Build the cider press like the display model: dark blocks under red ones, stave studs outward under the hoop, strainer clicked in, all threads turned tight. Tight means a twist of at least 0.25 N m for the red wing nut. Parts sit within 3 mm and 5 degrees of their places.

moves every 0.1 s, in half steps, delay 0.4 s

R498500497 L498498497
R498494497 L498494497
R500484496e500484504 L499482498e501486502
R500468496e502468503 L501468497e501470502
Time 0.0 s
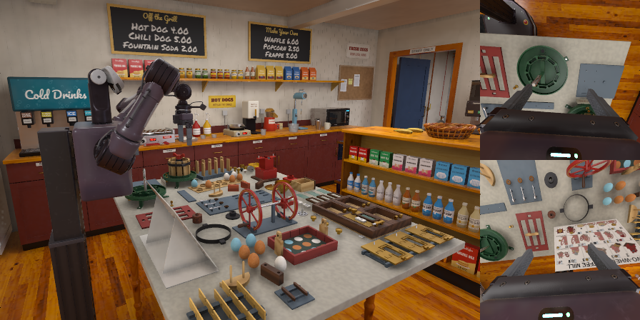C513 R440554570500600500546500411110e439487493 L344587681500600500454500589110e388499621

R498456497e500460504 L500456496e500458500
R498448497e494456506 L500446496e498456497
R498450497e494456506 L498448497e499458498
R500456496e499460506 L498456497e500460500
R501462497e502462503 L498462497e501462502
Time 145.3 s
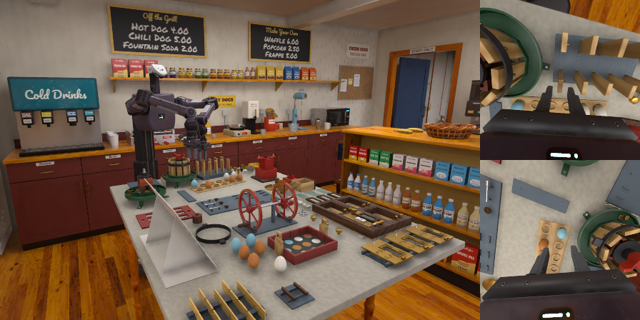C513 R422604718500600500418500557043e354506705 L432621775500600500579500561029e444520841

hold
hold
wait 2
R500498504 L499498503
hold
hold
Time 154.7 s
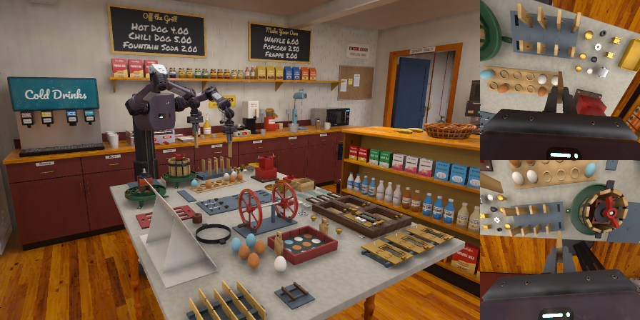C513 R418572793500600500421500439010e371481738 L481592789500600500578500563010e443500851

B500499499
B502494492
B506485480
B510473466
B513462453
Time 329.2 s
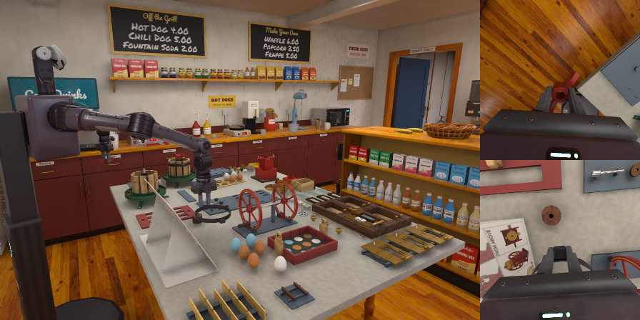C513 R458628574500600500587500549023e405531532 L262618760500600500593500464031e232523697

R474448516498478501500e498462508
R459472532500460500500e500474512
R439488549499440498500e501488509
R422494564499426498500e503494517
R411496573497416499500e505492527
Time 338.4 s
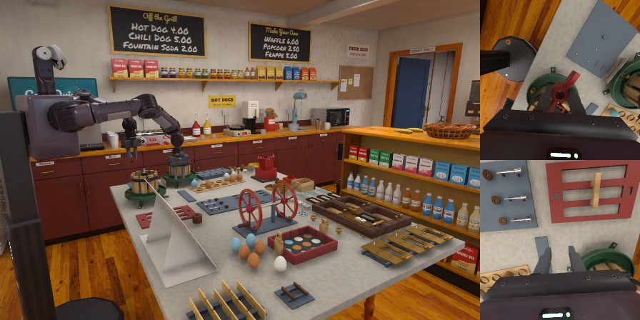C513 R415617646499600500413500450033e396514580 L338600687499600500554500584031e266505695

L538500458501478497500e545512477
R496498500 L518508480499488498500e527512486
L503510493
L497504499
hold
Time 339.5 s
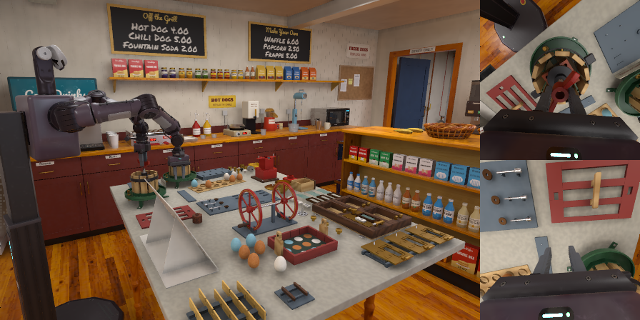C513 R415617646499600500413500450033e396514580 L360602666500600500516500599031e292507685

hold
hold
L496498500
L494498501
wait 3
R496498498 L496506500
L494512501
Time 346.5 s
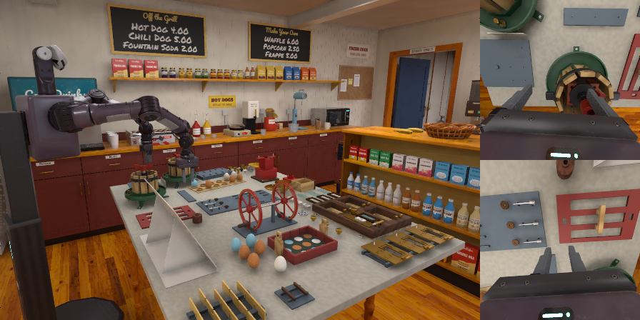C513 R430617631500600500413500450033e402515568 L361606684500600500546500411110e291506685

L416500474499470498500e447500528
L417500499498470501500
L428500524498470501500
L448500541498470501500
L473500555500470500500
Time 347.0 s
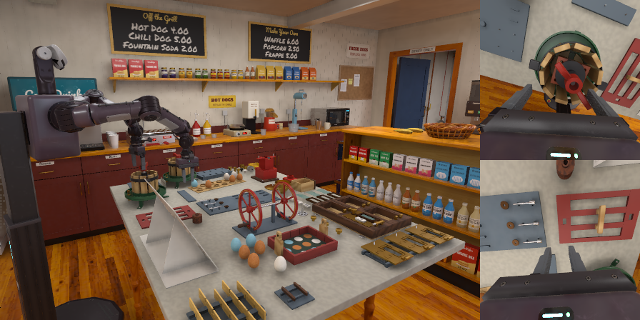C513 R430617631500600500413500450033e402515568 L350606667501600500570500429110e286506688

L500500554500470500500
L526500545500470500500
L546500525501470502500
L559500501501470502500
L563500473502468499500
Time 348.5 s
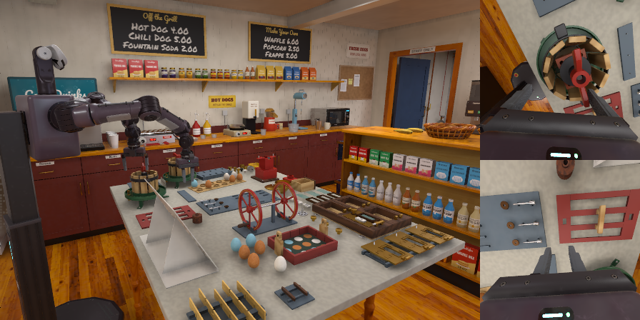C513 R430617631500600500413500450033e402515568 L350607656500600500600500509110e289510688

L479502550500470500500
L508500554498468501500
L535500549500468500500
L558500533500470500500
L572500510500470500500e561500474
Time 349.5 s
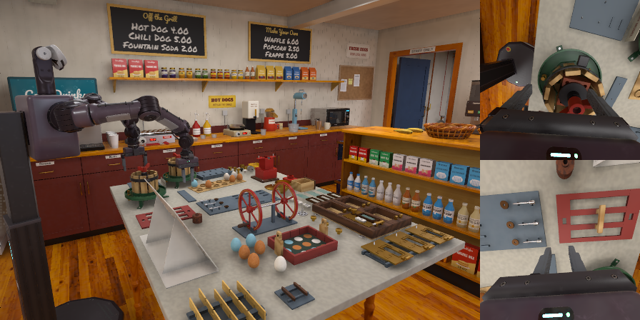C513 R430617631500600500413500450033e402515568 L349608667500600500578500563110e282511691

L484500425501470497500e520494483
L461500444499470498500e500502500
L446500465498470501500e483504515
L444500492500470500500e476490517
L445500517500470500500e464486525
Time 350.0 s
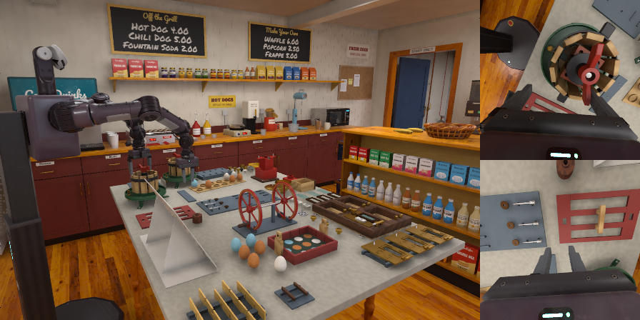C513 R430617631500600500413500450033e402515568 L360608649500600501555500583110e298511681

L461500540500470500500e460496527
L483500560500468500500e464504525
L508500566500470500500e481504512
L534500563500470500500
L538500547500476500500
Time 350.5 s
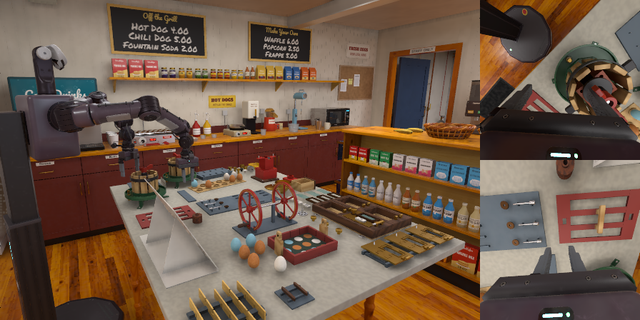C513 R430616631500600500413500450033e402515568 L347608645500600500529500596110e293509684

L520500521
hold
hold
hold
L497498499
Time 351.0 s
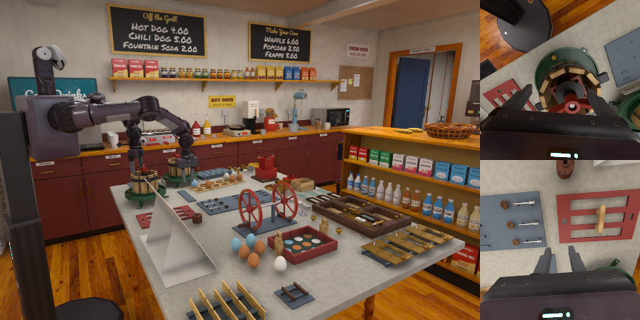C513 R430617631500600500413500450033e402515568 L352609660500600500504500600110e289510687

L517498504500496500500
L547500508500492500500e543500474
L567500498500492500500e557504463
L565500476
L547500462
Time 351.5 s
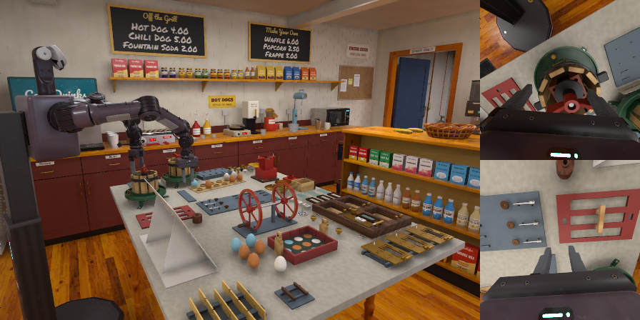C513 R430616631500600500413500450033e402515568 L353608660500600500504500600110e290510687

L524500462
L499500479
L480500510
L468502536
L460504550
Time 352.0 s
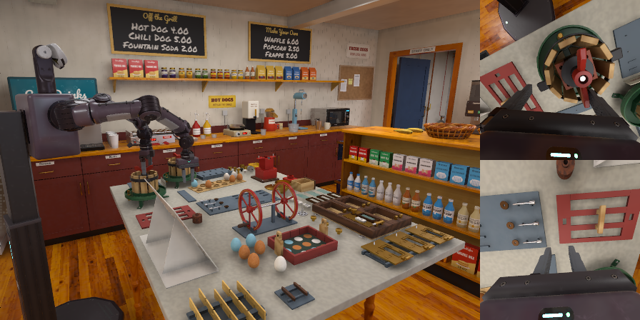C513 R430617631500600500413500450033e402515568 L368609656499600500499500600110e302512678

L461502547500500500460
L468502536500500500460
L480500522500500500460e488494507
hold
L497498499500500500460
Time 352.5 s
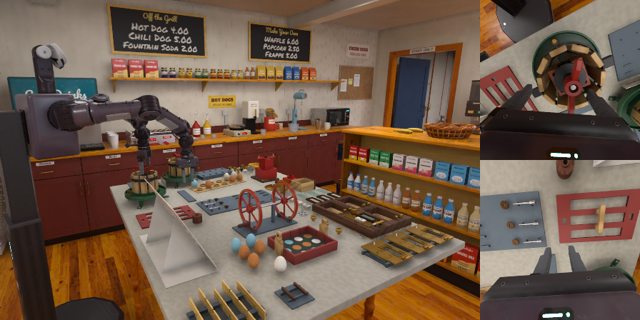C513 R430617631500600500413500450033e402515568 L362610662500600500499500600110e298512682

L496500498500500500463
L497500499
hold
hold
hold
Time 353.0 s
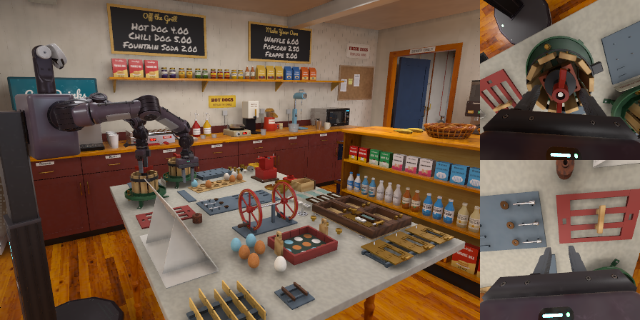C513 R430617631500600500413500450033e402515568 L359610666500600500499500600072e293511685

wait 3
L496498500500498500460
L496498500500498500460
L497498499500500500460
hold
hold
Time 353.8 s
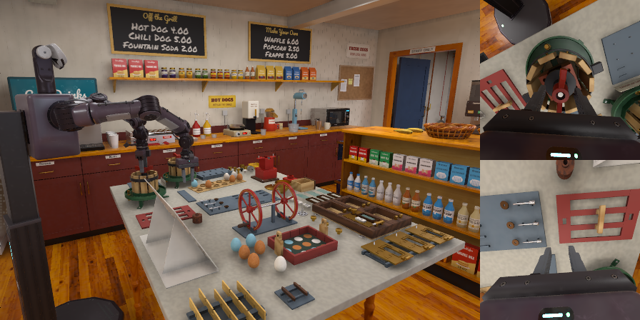C513 R430617631500600500413500450033e402515568 L359610666500600500499500600056e294511685

L497500499500500500460
L496500498499500498467
L496500498
L496500498500500500500
hold
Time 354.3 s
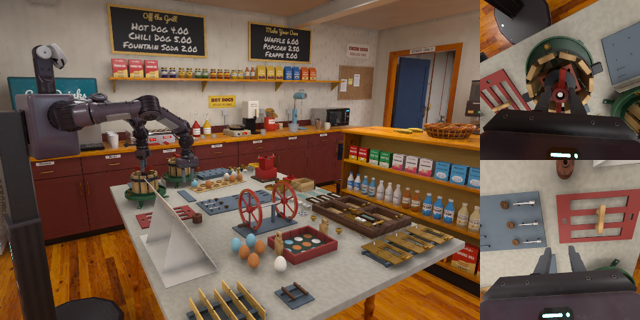C513 R430617631500600500413500450033e402515568 L359610667499600500499500600032e294511685

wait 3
L496500498500520500500
L496500498500542500500
L496500498500554500500
L496500498500560500500
L496500498500562500500e510482489
L496500498500564500500
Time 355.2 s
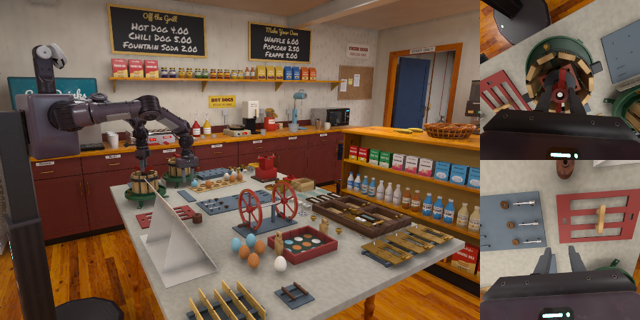C513 R430617631500600500413500450033e402515568 L359610667500600500505500600032e294511685

L496500498500564500500
L496500498500564500500
L496500498500562500500
L496500498500562500500
L496500498500554500500e510484486
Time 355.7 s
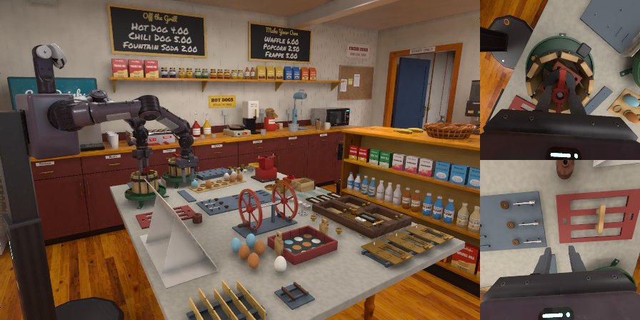C513 R430617631500600500413500450033e402515568 L359610667500600500557500582032e295506683

L496498498500542500500
L494498499500524500500
L494498499500512500500
hold
hold
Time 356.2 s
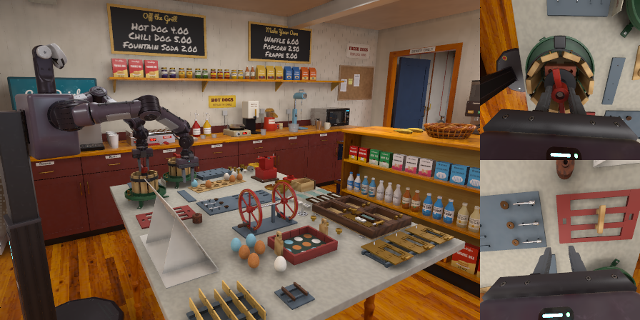C513 R430617631500600500413500450033e402515568 L359610666500600500592500539031e296502681

L494498499500504500521
hold
hold
hold
hold
L498500501
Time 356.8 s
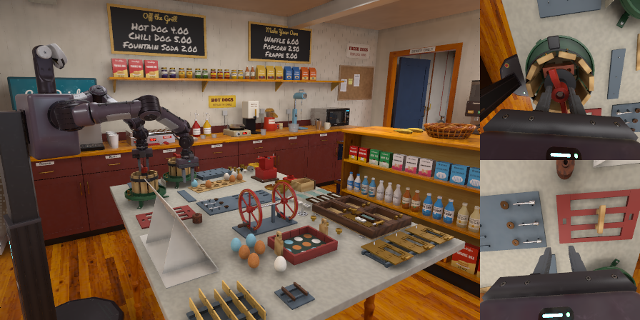C513 R430617631500600500413500450033e402515568 L359610666500600500595500531031e296501680

L498486501
L497462499
L493440500
L483426503
L461426510
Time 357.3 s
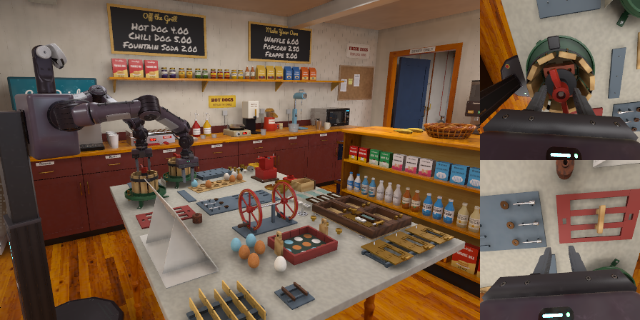C513 R430617631500600500413500450033e402515568 L359610666500600500596500529052e296501680

L432438519
L411450524e419464524
R496498500 L405456528e412468521
L418462523e423478517
L441472515
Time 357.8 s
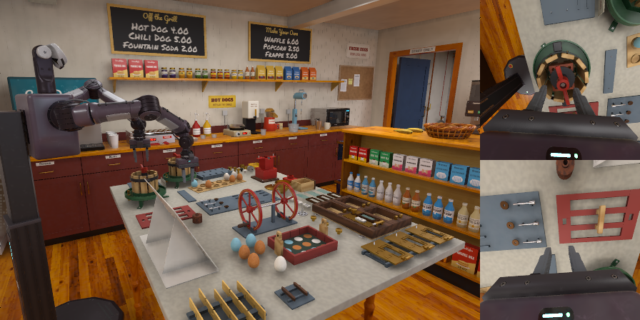C513 R430617631500600500413500450033e402515568 L355595667500600500596500529052e289492682

L466484507
L487494501
hold
hold
hold
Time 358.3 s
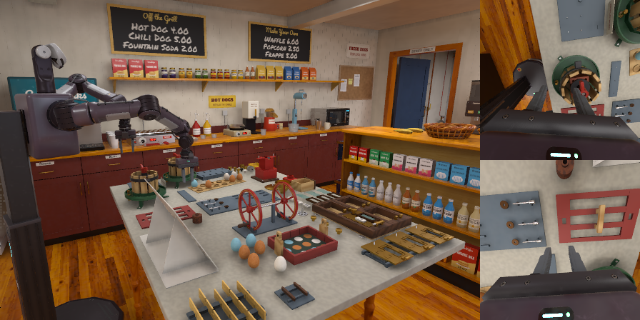C513 R430616631500600500413500450033e402515568 L334583674501600500596499529052e266484688

hold
hold
hold
hold
hold
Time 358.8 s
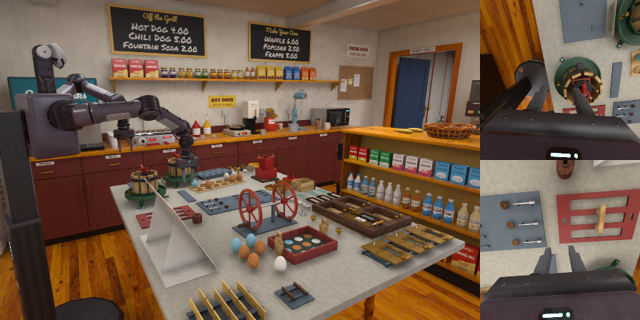C513 R430617631500600500413500450033e402515568 L333583674500600500596500529052e264484688

hold
hold
hold
hold
hold
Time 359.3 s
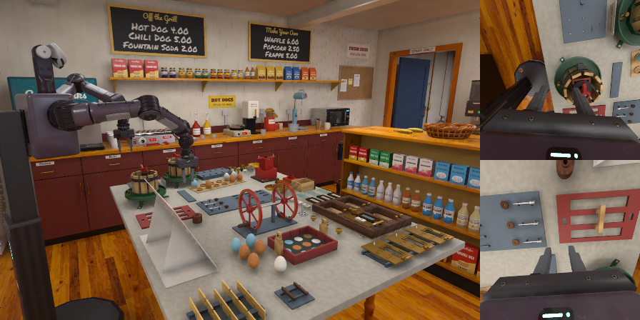C513 R430617631500600500413500450033e402515568 L333583674500600500596500529052e264484688

hold
hold
hold
hold
hold
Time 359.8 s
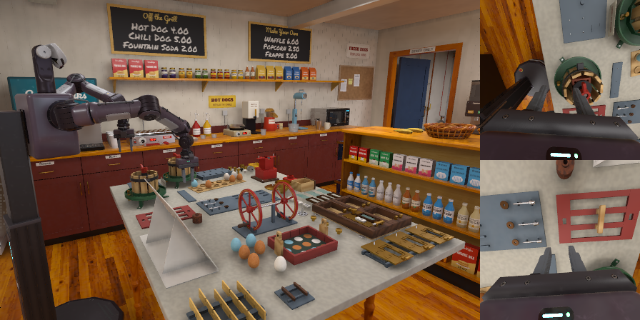C513 R430617631500600500413500450033e402515568 L333583674500600500596500529052e264484688

done
